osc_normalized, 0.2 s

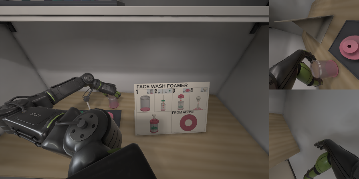R 544 -162 358, 0 0 -100, 100 0 0, 96, tips 15 -12 123, 21 106 124, 4 106 125, -13 107 122, -28 104 102. L 183 630 94, 27 38 -89, -81 59 0, 61, tips 15 -3 125, 24 -79 125, 6 -79 125, -10 -43 56, -22 -42 51. Base. Head 62 38. Camera 61 78 585, 37 69 -62, 88 -47 0

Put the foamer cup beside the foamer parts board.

[0.000, 0.000, 0.000, 0.000, 0.000, 0.000, -1.00, 0.000, 0.000, 0.000, 0.000, 0.000, 0.000, 0.000, 0.000, 0.000, 0.000, 0.000, 0.000, 0.000, 0.000, 0.000, 0.001, 0.000, -0.011, 0.000, 0.000, 0.000, 0.02, -0.014, 0.094, 0.000, 0.003, -0.065, 0.010, 0.000, -0.032, 0.005, 0.000, 0.000, 0.000, 0.000, 0.000, 0.000, 0.000, 0.000, 0.000, 0.000, 0.000]
